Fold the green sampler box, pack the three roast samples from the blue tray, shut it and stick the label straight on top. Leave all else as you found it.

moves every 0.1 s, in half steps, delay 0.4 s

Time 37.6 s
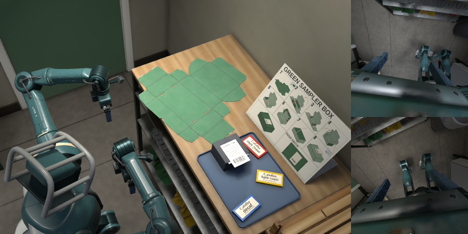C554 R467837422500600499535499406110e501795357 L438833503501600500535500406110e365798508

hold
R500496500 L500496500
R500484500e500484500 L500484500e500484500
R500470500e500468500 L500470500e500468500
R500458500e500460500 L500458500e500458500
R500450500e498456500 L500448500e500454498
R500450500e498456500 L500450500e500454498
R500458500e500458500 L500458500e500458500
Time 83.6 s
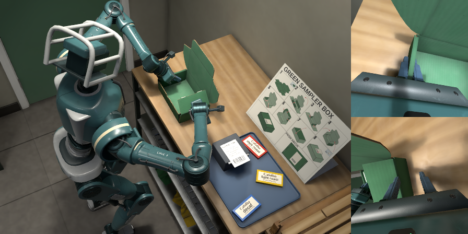C554 R541851509511585552540544419051e528788407 L518861574560575529543500410009e439794612

R494524515482508473493
R501528504481508467500
R504526501481506467500
R507520497485506467500
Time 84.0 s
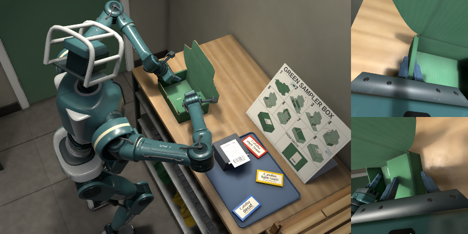C554 R534851521512584553540545420061e532787419 L518861574560575529544500410009e439794612

R509516491487506469487
R512514490488504472500
R514514488490502474490
R514516486491502478486
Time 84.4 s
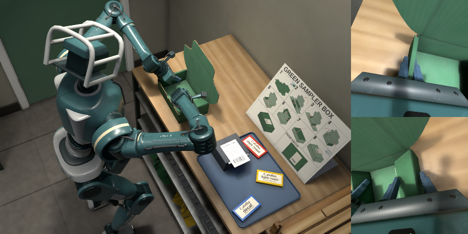C554 R534856523537584539544521413054e534782433 L518861574559575529544500410009e439794612

R514516488493500483477
R511522492496500489500
R509530491
R505532495498502500495
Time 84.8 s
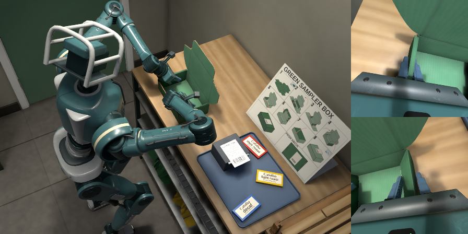C554 R536859521555577532545505411032e534782442 L518861574559575529544500410009e440794612

R505534495
hold
R505530497500498502494
R504526499500498500487
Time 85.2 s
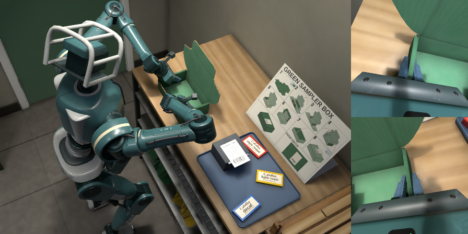C554 R538861520560573531545501411014e535783445 L518861574559575530544500410009e440794612

hold
R504526501
R504526501502498498507
hold
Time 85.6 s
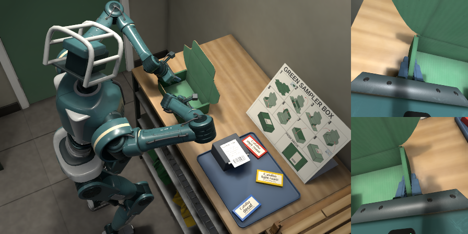C554 R538862520559575529544500410009e535784446 L517861574559575530545500410009e440794612

hold
hold
hold
hold
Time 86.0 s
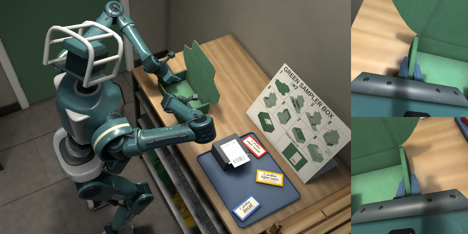C554 R538862520559575529544500410009e535784445 L517861574559575530545501410009e440794612

hold
R504502499501500494510 L502494500501502496517
R503482496501500494540 L498484500501502496521
R502450500503500494540 L490468496
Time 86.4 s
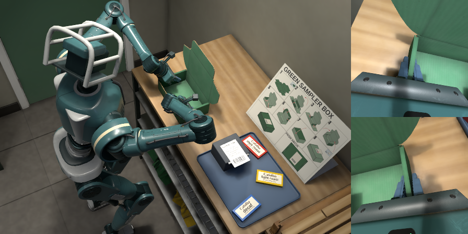C554 R537863520558576529545501410016e535784445 L517861574559575530545501410009e440794612

R500420500503500496540e485448477 L481456491
R505412493500502502533 L478450488
R515416482499506508500 L478450488500498500500
R537442461500510512500 L479448495493488503500
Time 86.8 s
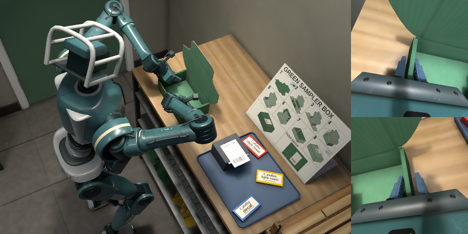C554 R538862519559576529544500410030e535783445 L517860574559575530544500410020e439794612

R556468440500514514500 L479444503485474504500
R566490430497514516500 L482446513479460507500e488468496
R571498424497514518500 L484446524474452508500e489468494
R571502424497514518500 L487448528472448508500
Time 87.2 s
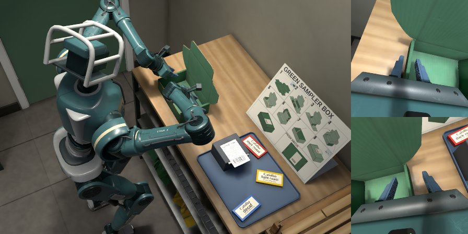C554 R540842516557577527541501409070e531772437 L512848571560574530545499411030e436788613

R571502422497514516500 L487450532470448507500
R571502422497514516500e484518449 L488452537470448507500
R571502424497516516500 L490452537472448508500
R571502426497516516500 L494454536472448508500
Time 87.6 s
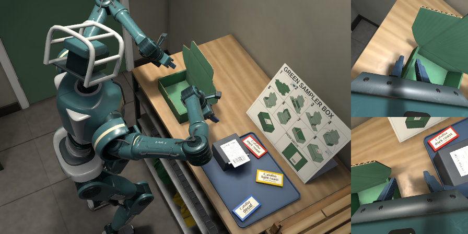C554 R555839501549585520531505405072e528774418 L508835575547582532571488430030e433782612

R571504424497514518500 L501454533472448508500
R569502426497514518500 L514456527472448508500
R564502429497514516500 L525464518472450508500
R562502431497514516500e503502505 L535474510470448507500
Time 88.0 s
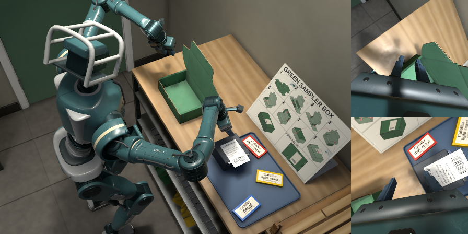C554 R570840484540590514520506402072e525779406 L505824582530591528592480467030e429779612

R559502435495514515500 L540482500472448508500
R558502438495514515500 L541488496472448508500e542492476
R554504442497514516500 L539494496472448508500
R547504445497516516500 L535494496473448506500
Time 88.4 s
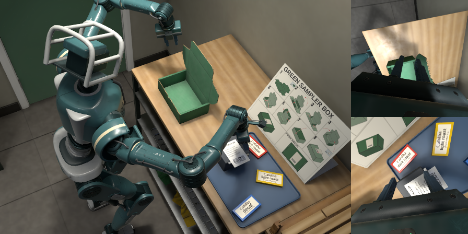C554 R584840470530595509510507401072e524783403 L508816587517597517598482505030e432776610

R543506448497516516500 L529496495473452506500
R536510453497514516500 L521496497483472503500
R530512454497514516500 L516498499494490501500
R522514461497514516500 L511498498
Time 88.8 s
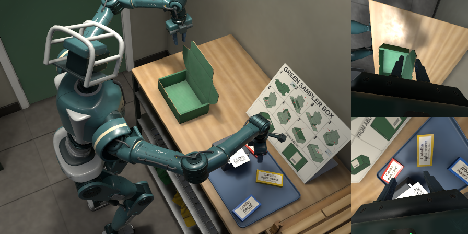C554 R598841454517598504497505400072e527784407 L517813587507600497586496551030e442775605

R517514468498512514500
R512510476
R507506483
R504504490
